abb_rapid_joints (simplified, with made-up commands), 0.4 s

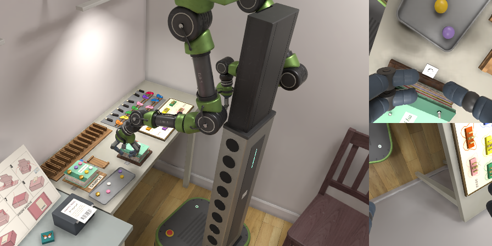R joints 0 -48 132 0 -100 0, 189 -221 189, 41 0 -91, 91 0 41, 126, tips 0 -75 146, 12 74 147, -12 74 147. L joints 11 -25 100 -23 -40 -142, 326 298 70, -1 -1 -100, 81 59 -1, 24, tips 0 21 130, 12 -20 131, -12 -20 131. Torso joints 834. Base. Camera -586 1140 1179, 47 -66 -59, -78 -62 8
T_ROB_R: MoveAbsJ [-0.1,-47.9,131.7,-0.1,-99.8,0.1], v10, fine, tool0;
T_ROB_R: g_MoveTo 126.1;
T_ROB_R: Set_thumb [0.0,-74.9,145.6];
T_ROB_R: Set_index [11.5,73.7,146.7];
T_ROB_R: Set_middle [-11.5,73.7,146.7];
T_ROB_L: MoveAbsJ [11.5,-25.3,100.0,-23.5,-40.3,-142.2], v10, fine, tool0;
T_ROB_L: g_MoveTo 24.5;
T_ROB_L: Set_thumb [0.0,21.4,129.7];
T_ROB_L: Set_index [11.5,-20.0,130.9];
T_ROB_L: Set_middle [-11.5,-20.5,130.8];
Set_torso [833.7];
Set_base [0.0,0.0,0.0];

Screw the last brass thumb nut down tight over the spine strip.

T_ROB_R: Set_index [11.5,73.6,146.8];
T_ROB_R: Set_middle [-11.5,73.6,146.8];
T_ROB_L: MoveAbsJ [25.5,-19.4,93.9,-28.6,-43.2,-133.2], v200, fine, tool0;
T_ROB_L: g_MoveTo 24.3;
T_ROB_L: Set_thumb [0.0,21.3,129.7];
T_ROB_L: Set_index [11.5,-19.9,131.0];
T_ROB_L: Set_middle [-11.5,-20.7,131.0];
